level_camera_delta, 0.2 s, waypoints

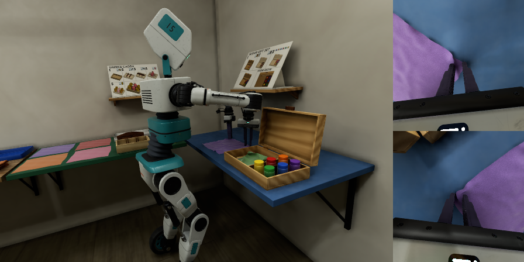R 305 416 1259, -2 100 4, -92 -3 38, 20. L 221 415 1460, 2 100 -4, 38 3 92, 20. Base. Camera 1234, -2 23 97, 100 8 0

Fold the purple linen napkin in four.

R507495497500500500500 L504495507500500500500 B500500500
